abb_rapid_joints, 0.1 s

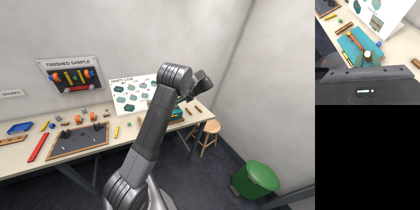R joints 65 49 50 42 98 70, 394 -485 154, 50 50 -71, 71 -71 0, 23. Torso joints 408. Base. Camera -94 -45 613, 69 -38 -61, -48 -87 0
MoveAbsJ [65.2,48.8,49.7,42.1,97.8,69.5], vmax, fine, tool0;
g_MoveTo 23.0;
Set_torso [407.9];
Set_base [0.0,0.0,0.0];

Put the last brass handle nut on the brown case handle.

MoveAbsJ [65.2,49.2,51.1,41.7,95.9,68.5], vmax, fine, tool0;
g_MoveTo 0.0;
Set_base [-0.2,0.0,0.0];
